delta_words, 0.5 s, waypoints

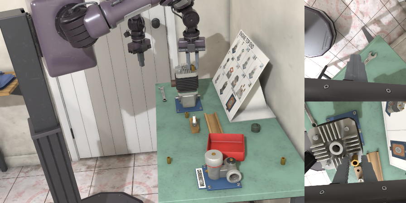R 115 548 1327, 0 100 0, 99 0 -17, 23. L -123 605 1561, 0 100 0, 78 0 63, 0. Base. Camera 755, -5 47 88, 99 11 0

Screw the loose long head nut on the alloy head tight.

R up 1 ccw 68 L right 0 tipaway 0 open 1 B500500500
